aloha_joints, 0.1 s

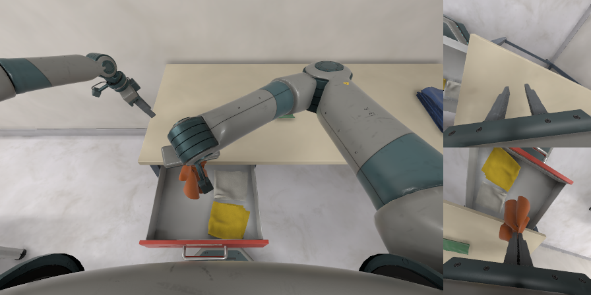R joints 80 4 -93 130 55 -97 108, 422 101 1009, 37 18 -91, -29 96 8, 2. L joints 89 46 -110 78 103 -52 -29, 730 323 927, 18 -26 -95, 82 57 0, 42. Torso joints 794. Base. Head 0 55. Camera 129 3 1508, 57 0 -82, 0 -100 0
[1.555, 0.798, -1.927, 1.355, 1.801, -0.914, -0.501, 0.33, 1.394, 0.075, -1.630, 2.275, 0.960, -1.695, 1.885, 0.02, 0.794, 0.000, 0.000, 0.000, 0.001, 0.959]

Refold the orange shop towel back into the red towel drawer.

[1.526, 0.838, -1.883, 1.370, 1.845, -0.878, -0.610, 0.33, 1.465, 0.200, -1.584, 2.321, 1.041, -1.614, 1.691, 0.00, 0.794, 0.000, 0.000, 0.000, 0.000, 0.959]
